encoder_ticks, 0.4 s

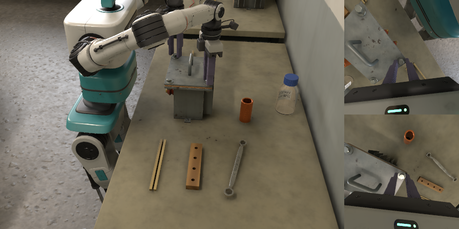R joints 125 25 -112 96 -59 83 42, 446 -103 1090, 0 0 -100, 34 -94 0, 28. L joints 119 33 -91 125 -62 89 -26, 298 93 1088, 0 0 -100, -89 46 0, 28. Torso joints 392. Base. Camera 476 -1282 1784, -11 80 -59, 99 14 0
3475,2337,771,3135,1378,2988,2525,28,3396,2425,1017,3472,1342,3056,1751,28,392,0,0,2048

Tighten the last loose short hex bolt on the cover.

3414,2356,851,3137,1322,3039,1965,28,3480,2418,932,3468,1383,2996,2300,28,392,0,0,2048
